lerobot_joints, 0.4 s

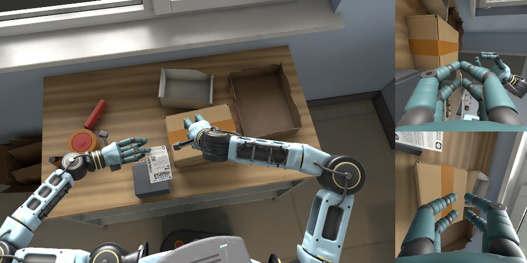R joints 109 19 -94 106 77 -68 67, 481 76 238, 50 32 -81, 73 34 59, 11, tips 18 -14 131, 19 13 131, -19 14 131, -19 -13 131. L joints 85 101 -104 123 -9 39 -101, 423 230 194, 44 -87 -21, 9 -19 98, 0, tips 19 4 131, 19 -8 131, -19 -7 131, -19 6 131. Torso joints 607. Base. Camera 123 34 1156, 36 3 -93, 9 -100 0
{"right_j1.pos": 108.8, "right_j2.pos": 18.8, "right_j3.pos": -93.6, "right_j4.pos": 106.3, "right_j5.pos": 76.6, "right_j6.pos": -67.5, "right_j7.pos": 67.2, "right_grip.pos": 10, "right_thumb_x.pos": 18.4, "right_thumb_y.pos": -14.3, "right_thumb_z.pos": 130.6, "right_index_x.pos": 18.6, "right_index_y.pos": 13.3, "right_index_z.pos": 130.6, "right_middle_x.pos": -18.6, "right_middle_y.pos": 13.7, "right_middle_z.pos": 130.8, "right_ring_x.pos": -18.6, "right_ring_y.pos": -13.3, "right_ring_z.pos": 130.8, "left_j1.pos": 84.9, "left_j2.pos": 100.6, "left_j3.pos": -103.7, "left_j4.pos": 122.7, "left_j5.pos": -9.1, "left_j6.pos": 38.6, "left_j7.pos": -100.9, "left_grip.pos": 0, "left_thumb_x.pos": 18.7, "left_thumb_y.pos": 4.2, "left_thumb_z.pos": 130.7, "left_index_x.pos": 18.6, "left_index_y.pos": -8.3, "left_index_z.pos": 131.0, "left_middle_x.pos": -18.6, "left_middle_y.pos": -6.6, "left_middle_z.pos": 131.0, "left_ring_x.pos": -18.6, "left_ring_y.pos": 6.4, "left_ring_z.pos": 130.9, "t1.pos": 606.9, "forward.pos": 0.0, "left.pos": 0.0, "turn_left.pos": 0.0}

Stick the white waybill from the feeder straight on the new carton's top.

{"right_j1.pos": 108.6, "right_j2.pos": 15.8, "right_j3.pos": -90.5, "right_j4.pos": 96.2, "right_j5.pos": 99.9, "right_j6.pos": -85.7, "right_j7.pos": 60.1, "right_grip.pos": 12, "right_thumb_x.pos": 18.4, "right_thumb_y.pos": -14.9, "right_thumb_z.pos": 130.9, "right_index_x.pos": 18.6, "right_index_y.pos": 15.0, "right_index_z.pos": 131.2, "right_middle_x.pos": -18.6, "right_middle_y.pos": 15.5, "right_middle_z.pos": 131.4, "right_ring_x.pos": -18.6, "right_ring_y.pos": -14.8, "right_ring_z.pos": 131.4, "left_j1.pos": 87.3, "left_j2.pos": 75.9, "left_j3.pos": -99.0, "left_j4.pos": 113.3, "left_j5.pos": -21.1, "left_j6.pos": 22.9, "left_j7.pos": -79.5, "left_grip.pos": 0, "left_thumb_x.pos": 18.7, "left_thumb_y.pos": 1.0, "left_thumb_z.pos": 129.2, "left_index_x.pos": 18.6, "left_index_y.pos": -3.8, "left_index_z.pos": 129.0, "left_middle_x.pos": -18.6, "left_middle_y.pos": -1.3, "left_middle_z.pos": 128.5, "left_ring_x.pos": -18.6, "left_ring_y.pos": 1.3, "left_ring_z.pos": 128.7, "t1.pos": 606.9, "forward.pos": 0.1, "left.pos": -0.1, "turn_left.pos": 0.0}
